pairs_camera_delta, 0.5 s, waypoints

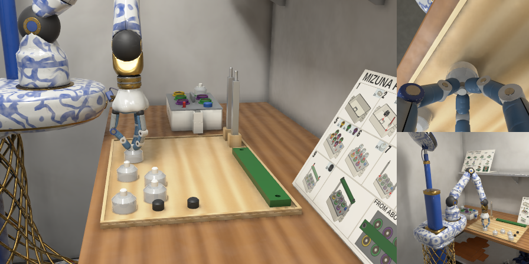R -169 31 1114, 1 96 27, 96 -9 25, 10, tips 0 -13 145, 11 6 145, -12 7 145. Base. Camera 394, 0 -96 -28

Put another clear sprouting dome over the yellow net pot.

position x=+10 y=-55 z=+46 rotation rx=+0.2 ry=-0.1 rz=+0.3 grip=-9 thumb thumb_x=+0 thumb_y=+5 thumb_z=-2 index index_x=-6 index_y=-3 index_z=-2 middle middle_x=+6 middle_y=-4 middle_z=-3 | base forward=+0 left=+0 turn_left=+0.0
